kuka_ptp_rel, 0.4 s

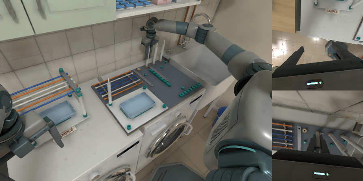R joints 89 50 -92 64 -90 87 32, 711 -492 112, 0 0 -100, -30 -95 0, 17. L joints 114 67 -101 107 -78 98 -140, 533 434 265, 0 0 -100, 0 -100 0, 128. Torso joints 730. Base. Camera 232 421 736, 37 -61 -70, -81 -58 7

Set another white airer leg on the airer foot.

R: PTP_REL {A1 1.51, A2 1.34, A3 0.53, A4 10.10, A5 -0.01, A6 1.86, A7 -10.34}
R: GRIP(12.2)
